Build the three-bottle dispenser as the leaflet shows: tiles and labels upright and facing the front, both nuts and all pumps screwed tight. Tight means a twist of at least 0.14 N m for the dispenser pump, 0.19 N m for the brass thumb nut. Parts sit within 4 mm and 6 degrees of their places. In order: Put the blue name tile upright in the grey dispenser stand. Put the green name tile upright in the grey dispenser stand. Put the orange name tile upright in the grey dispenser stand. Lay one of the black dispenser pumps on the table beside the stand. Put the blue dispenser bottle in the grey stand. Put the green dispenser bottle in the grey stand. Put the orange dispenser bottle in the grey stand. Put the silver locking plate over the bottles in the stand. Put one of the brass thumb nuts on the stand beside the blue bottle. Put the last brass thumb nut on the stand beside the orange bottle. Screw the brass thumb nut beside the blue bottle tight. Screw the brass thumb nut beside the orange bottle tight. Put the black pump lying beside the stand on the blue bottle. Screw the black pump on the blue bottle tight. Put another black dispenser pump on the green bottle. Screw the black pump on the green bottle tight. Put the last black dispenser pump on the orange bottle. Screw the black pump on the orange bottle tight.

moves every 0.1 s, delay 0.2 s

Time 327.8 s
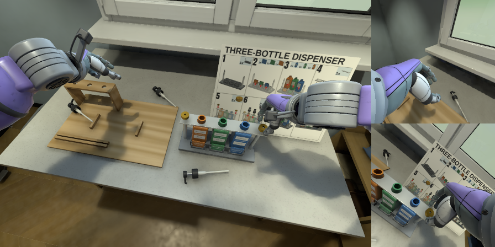C554 R562601324501600499498501600033t515523625i524571626m506570626r490540565e621524265 L449582358546578542568500426034t515478625i524429625m507429625r490460566e391551265 E503554

R500500501500465502500e501485496
R501500501500468502500
R502499502500472501500e496490506
R501500502500474500500e499506503
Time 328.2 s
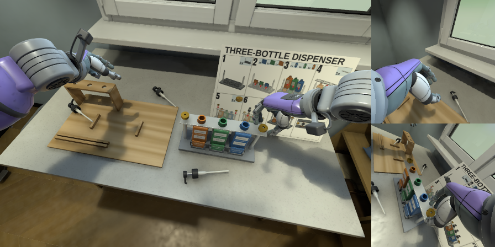C554 R562601324501600499443501582033t515523625i524571626m506570626r490540566e624520258 L449582358546578542568500426034t515478625i524429625m507429625r490460566e391552265 E503554

R501500501500474500500
R500502500500473500500e501520502
R499505500500470500500
R500508500500475501500
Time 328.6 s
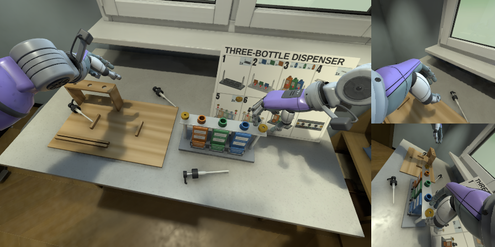C554 R563601324501600500416501554033t515523625i524571626m506570626r490540566e624520260 L449582358546578542568500426034t515478625i524429625m507429625r490460566e391552265 E503554

R499507501501486501500
R500506500
hold
hold
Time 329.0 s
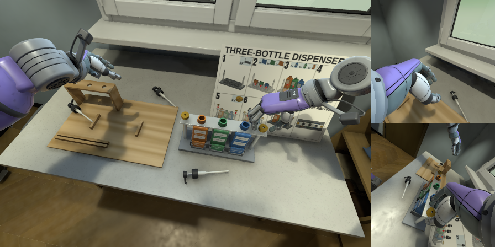C554 R562604324500600500404500528033t515523625i524571626m506570626r490540566e622526263 L449582358546578542568500426034t515478625i524429625m507429625r490460566e391552265 E503554

hold
Rt500507500i500493500m500494500
hold
Rt499507499i500493499m500494499
Rt499506499i500493499m500494499
Rt500500499i500494500m500499500
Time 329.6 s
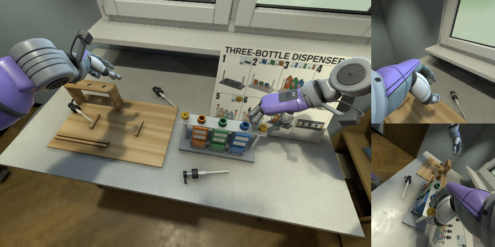C554 R562604324500600500404500528023t516527625i524566626m506566626r490540566e622526263 L449582358546578542568500426034t515478625i524429625m507429625r490460566e391552265 E503554

Rt500504499i499499500m500498499
Rt501516495i498494497m500493496r500501498
Rt503527490i498490495m500488494r500500497
R500500500500504500500t502522493i499491497m500490496r500500497
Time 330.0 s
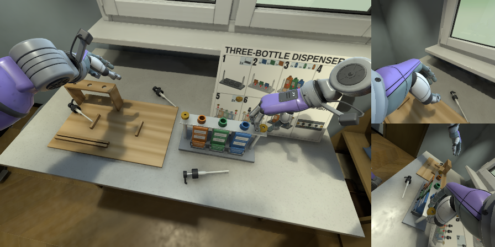C554 R562604324500600500404500528019t515528624i524562626m506564625r490540566e622526263 L449582358546578542568500426034t515478625i524429625m507429625r490460566e391552265 E503554

R500500500500512500500r500500497
R500500500500520500500t502521493i498491497r500500497
R500500500500526499500m500489496r500500497e505499489
R500500500500529499500t503522492i498490496r500500497e506502487
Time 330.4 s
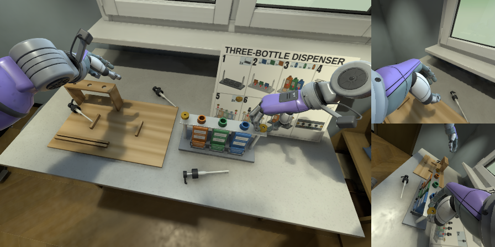C554 R562604324500600500408500539016t515531624i524561625m506563625r490540562e623526262 L449582358546578542568500426034t515478625i524429625m507429625r490460566e391552265 E503554

R500500500500531500500t503524491i498489496m499488495r500501497e505507488
R500501499500532501500t504527490i497488496m499486494e505514487
R500501499500533500500t504529488i497487495m499485493r500501498
R500500500500536500500t505528488r500501499
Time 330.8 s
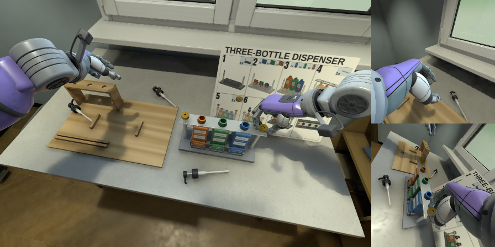C554 R562604324501600500432501573016t514531624i524561625m506564625r490541558e625526257 L449582358546578542568500426034t515478625i524429625m507429625r490460566e391552265 E503554

R501500501500533500500
R501500501500526500500t506527489i497486495r500501499
R501500501500521500500
R501500501500519500500
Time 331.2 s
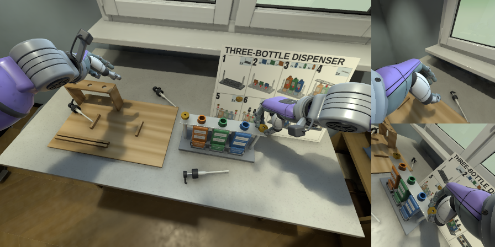C554 R562604324500600500473500596015t513532624i524561625m506564625r490542556e626531256 L449582358546578542568500426034t515478625i524429625m507429625r490460566e391552265 E503554

R501500500500519499500
R501500500500519499500
R501500500500519500500t508528488
R502500500500519500500
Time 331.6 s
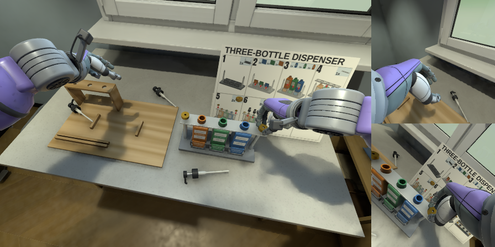C554 R562604324500600500500500600015t513532624i524561625m506564625r490543556e624534259 L449582358546578542568500426034t515478625i524429625m507429625r490460566e391552265 E503554

R502500500499520499500
R502500500499519499500
R502500500500519499500
R502500500500519499500
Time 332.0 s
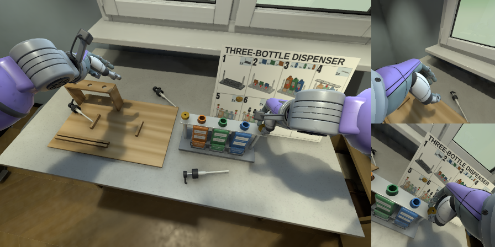C554 R562604324500600500528500596015t512532624i524561625m506564625r490543556e621536265 L449582358546578542568500426034t515478625i524429625m507429625r490460566e391552265 E503554

R502500499499517500500t511528488
R503500499499512500500e493499510
R503500499499508499500t514528489m500484493
R503500499499507499500
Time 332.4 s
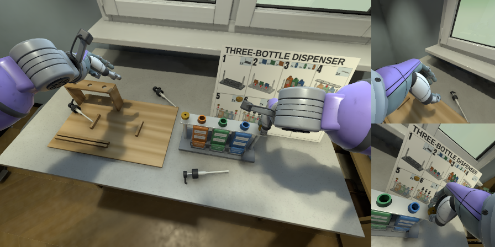C554 R562604324500600500549500587015t510532623i524560625m506564625r490543556e617539270 L449582358546578542568500426034t515478625i524429625m507429625r490460566e391552265 E503554

R503500499499507500500
R501500500500499500500
Rt515529488i497486494
hold
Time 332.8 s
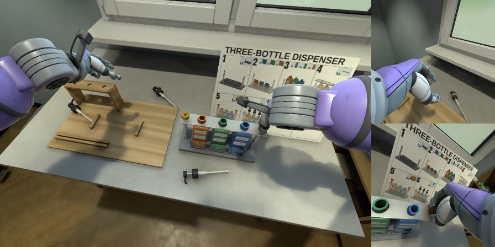C554 R562604324500600500556500583016t510532624i524560625m507564625r490543556e615538273 L449582358546578542568500426034t515478625i524429625m507429625r490460566e391552265 E503554

Rt516529487
hold
Rt513525490i496489495m498486494
R500500500500501500500t505511497i498495498m499494498
Rt499500500i500499500m501500500
Rt500499500i500501500m501501500
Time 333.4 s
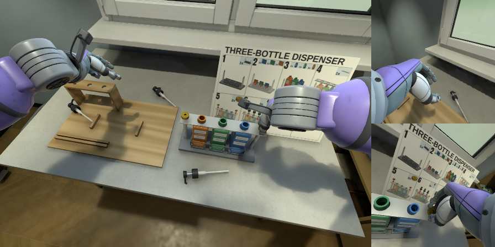C554 R562604324500600501553500585016t512531624i525560624m506564625r490543556e616538272 L449582358546578542568500426034t515478625i524429625m507429625r490460566e391552265 E503554

Rt501499500i500502500m501502500
Rt501498500i500502500m500502500
Rt501496500i500504500m500504500r500500501
Rt503493500i500508500m500505500r500498505
Rt503495500i499507500m500503500r500499505
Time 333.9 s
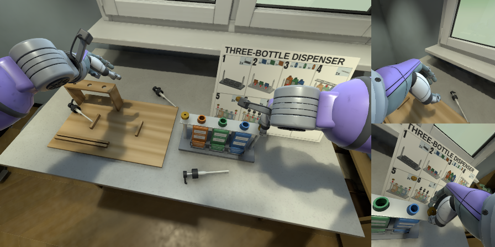C554 R562604324500600501554499584021t510528624i526563625m507566625r490543556e616538272 L449582358546578542568500426034t515478625i524429625m507429625r490460566e391552265 E503554

Rt503498500r500499505
Ri499501500m499500500r500499505
Rr500499505
hold
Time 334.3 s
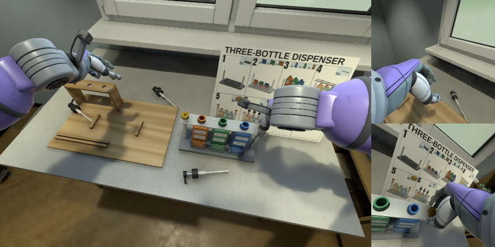C554 R562604324500600501554499584033t514523624i525570625m507571625r490541561e616538272 L449582358546578542568500426034t515478625i524429625m507429625r490460566e391552265 E503554

hold
R500493500
R500485500
R500482500
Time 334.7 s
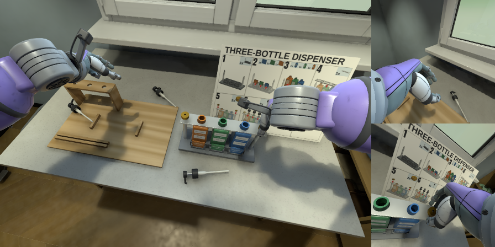C554 R562604324500600501554500584032t514523624i524570625m506571625r490540566e616538272 L449582358546578542568500426034t515478625i524429625m507429625r490460566e391552265 E503554

R500483500
R500490500
R500496500
hold
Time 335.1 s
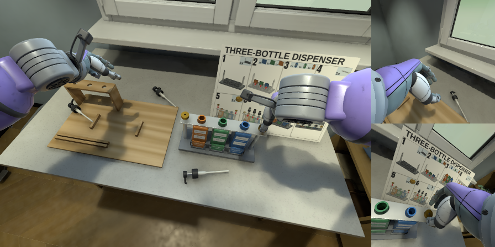C554 R562598324500600501554499584032t514523624i524570625m506571625r490540566e616536272 L449582358546578542568500426034t515478625i524429625m507429625r490460566e391552265 E503554

hold
B500502500
B501508500
B503516501
B504523501
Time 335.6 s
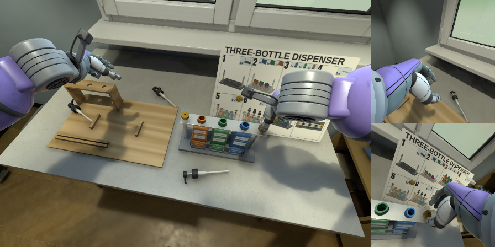C554 R562597324500600501554500584032t514523624i524570625m506571625r490540566e616536272 L449582358546578542568500426034t515478625i524429625m507429625r490460566e391552265 E503554

B505529501
B505532500
B505531501
B505528501
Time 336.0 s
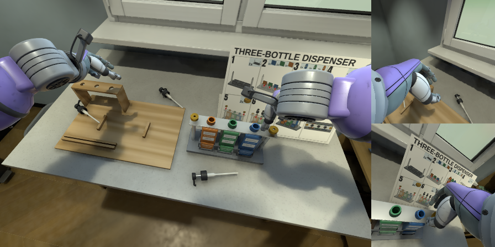C554 R562597324500600501554500584032t514523624i524570625m506571625r490540566e616536272 L449582358546578542568500426034t515478625i524429625m507429625r490460566e391552265 E503554

R501500500 B504522501
B502514500
hold
hold
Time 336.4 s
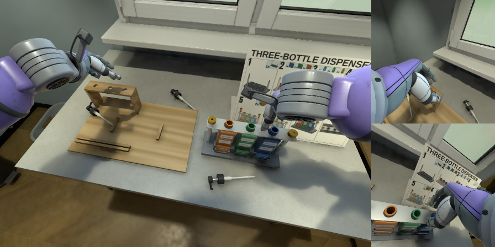C554 R562597324500600500554499584032t514523624i524570625m506571625r490540566e617536272 L449582358546578542568500426034t515478625i524429625m507429625r490460566e391551265 E503554

hold
hold
hold
hold
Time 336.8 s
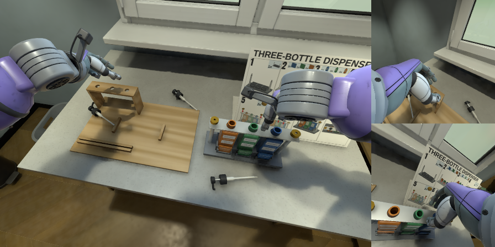C554 R562597324500600501554500584032t514523624i524570625m506571625r490540566e616536272 L449582358546578542568500426034t515478625i524429625m507429625r490460566e390552265 E503554

hold
hold
R500496500
R499492500500499500500
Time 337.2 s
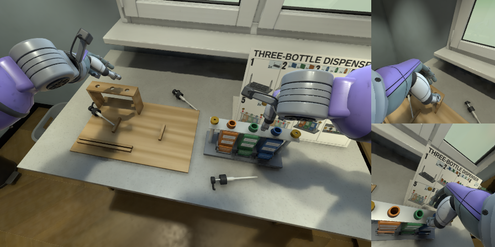C554 R562597324500600501554500584032t514523624i524570625m506571625r490540566e616536272 L449582358546578542568500426034t515478625i524429625m507429625r490460566e391552265 E503554

R497488501500496500500
R493487501500492500500
R487490502500485500500
R481493504500478500500
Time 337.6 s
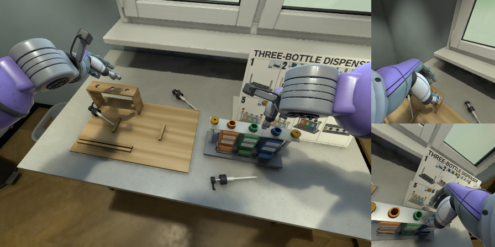C554 R561594324500600501551499586032t514523624i524570625m506571625r490540566e617534271 L449582358546578542568500426034t515478625i524429625m507429625r490460566e391552265 E503554

R477499505500473500500
R474504505500469500500e500497500
R473506504500468500500
R472506504500467501500
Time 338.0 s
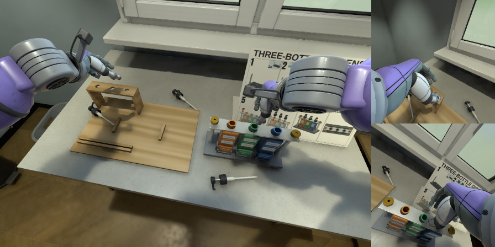C554 R554591326500600501524499597032t514523624i524570625m506571625r490540566e617533271 L449582358546578542568500426034t515478625i524429625m507429625r490460566e391552265 E503554

R472507505500467501500
R472506505500467501500
R472506505500467501500e492496511
R473506505500468501500
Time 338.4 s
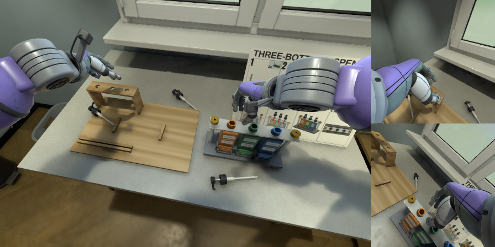C554 R542593328500600500477500597032t514523624i524570625m506571625r490540566e616533272 L449582358546578542568500426034t515478625i524429625m507429625r490460566e391552265 E503554

R476509505500471500500
R480512504500477500500
R487514502500485501500
R492515501500490501500
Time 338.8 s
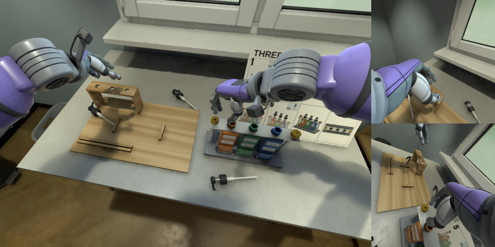C554 R531596329501600500436500577032t514523624i524570625m506571625r490540566e612531278 L449582358546578542568500426034t515478625i524429625m507429625r490460566e391551265 E503554

R497512501
R499508500
R500504500500500500500
hold
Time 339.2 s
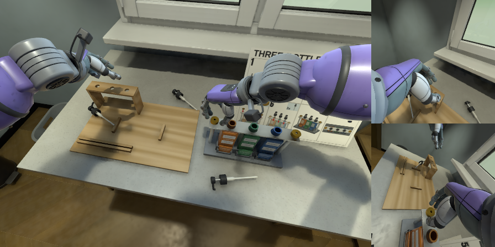C554 R527602330500600500424500565032t514523624i524570625m506571625r490540566e609533281 L449582358546578542568500426034t515478625i524429625m507429625r490460566e391551265 E503554

hold
R500500500
Rt501502501i499499501m500497500
Rt501504501i499496501m500495500
Rt501504500m500495500
Rt500506500i500493500m500495500
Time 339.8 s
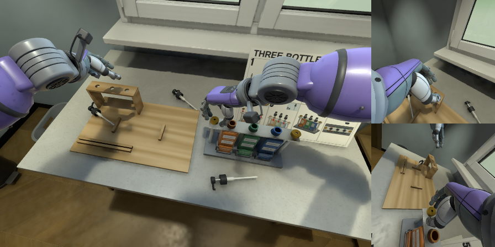C554 R527603330500600500424500565032t514523624i524570625m506570625r490540566e609534281 L449582358546578542568500426034t515478625i524429625m507429625r490460566e391551265 E503554

Rt500506500i500493500m500495500
Ri500493500m500497500
R500500500500502500500t500502499i500497499m500498499
R500501499500512500500t501508497i499496498m500496498r500500499
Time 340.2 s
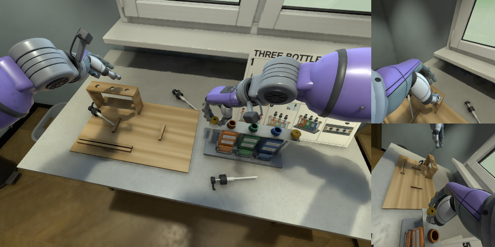C554 R527603330500600500424500565020t515529625i524564626m506564626r490540566e609534281 L449582358546578542568500426034t515478625i524429625m507429625r490460566e391551265 E503554

R500501499499524500500t501513496i499494497m500494497r500500497
R500500500499537499500t502511497m500495498e493513505
R500500500500547499500t502511497i499493498m500494498r500500497
R500500500501552500500t502512497i498492498m500493498r500500497e476518518
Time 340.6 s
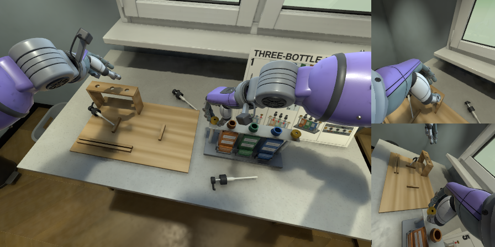C554 R527603330500600500437500577018t514530624i524563626m506564625r490540565e609536281 L449582358546578542568500426034t515478625i524429625m507429625r490460566e391551265 E503554

R500500500501553500500t502513496m500493497
R500500500500552499500r500500497
R500500500500554499500e456517523
R500500500500553499500m500494498r500501497e456509522
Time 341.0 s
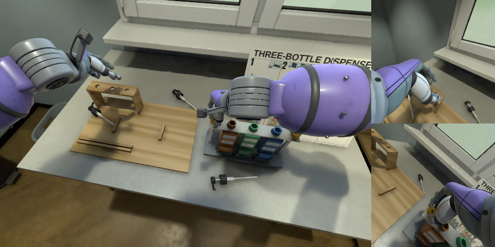C554 R527603330499600500503500600017t515531624i524563626m506563625r490540561e600544287 L449582358546578542568500426034t515478625i524429625m507429625r490460566e391551265 E503554

R500500500499553498500e455494523
R500500500499553498500e457481523
R500500500500551498500r500501499e461475519
R500500499500542499500e471477513
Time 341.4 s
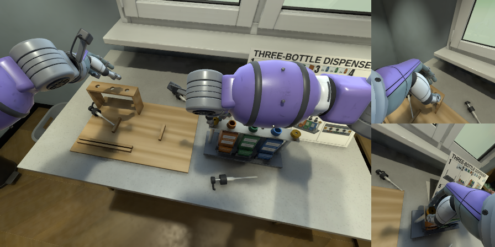C554 R526603330499600500572501569017t515530624i524562626m506563625r490541557e582548296 L449582358546578542568500426034t515478625i524429625m507429625r490460566e391552265 E503554

R501499500500533500500e479480509
R501499500500519500500r500501499
hold
hold
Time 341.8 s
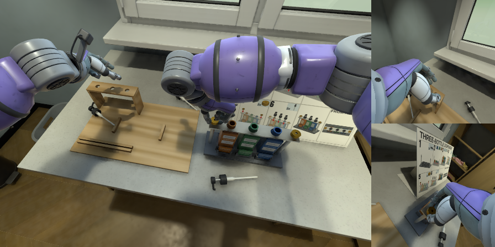C554 R527603330500600500599500513017t515530624i524562626m506563625r490542557e569538302 L449582358546578542568500426034t515478625i524429625m507429625r490460566e391552265 E503554

hold
R500500500500499500500t502511497i499495498m500496498e499494501
R500500500500498500500t501504499i500498499m500499499e499491501
R501499500500497500500t500499500i500501500m500501500
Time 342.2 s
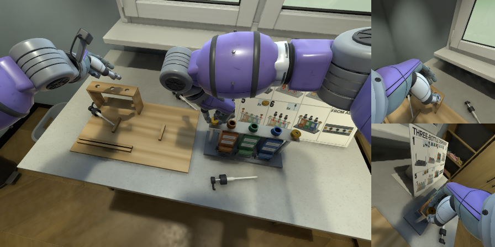C554 R527603330500600500600500507017t515530624i524562626m506562625r490543556e568538303 L449582358546578542568500426034t515478625i524429625m507429625r490460566e391551265 E503554

R501498500500495500500t500499500i500501500m500501500
R501494500499488500500t500498500i500502500m500502500
R500490499499478500500t500498500i500503500m500503500
R500492499500463501500t500495500i500507500m500506500r500499502e521482496
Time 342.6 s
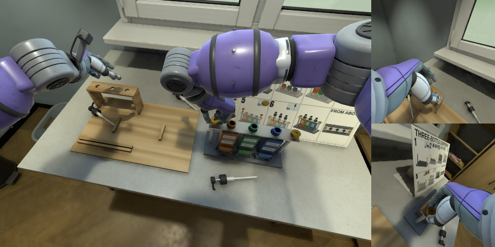C554 R527603330500600500599500512021t515528624i524564626m506564625r490543556e568535303 L449582358546578542568500426034t515478625i524429625m507429625r490460566e391552265 E503554

R500495500500450501500t500496500r500499505e529479493
R500498500500445501500t500498500r500497506e535480489
R500499500500445500500i500501500r500498506
R500499500500444500500r500499505e541484481
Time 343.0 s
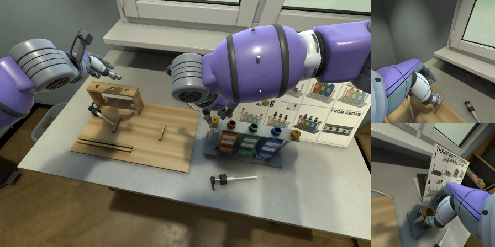C554 R527600330500600500581500559031t515524624i524570625m506569625r490542558e576528302 L449582358546578542568500426034t515478625i524429625m507429625r490460566e391552265 E503554

R500500500500444501500
R500500500500444501500r500500502e541488474
R501500500500444501500
R501500500499446501500r500500501e523481480
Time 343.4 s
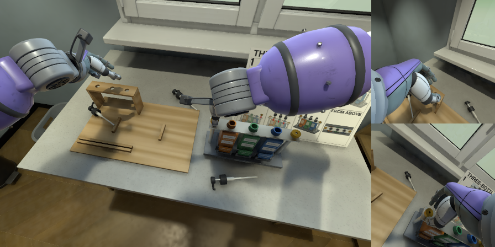C554 R527600330501600499512500599032t515523624i524571625m506570625r490540565e592522294 L449582358546578542568500426034t515478625i524429625m507429625r490460566e391551265 E503554

R500500500499449502500
R500498502500463502500e494470498
R500498503500478502500
R500499502500487501500
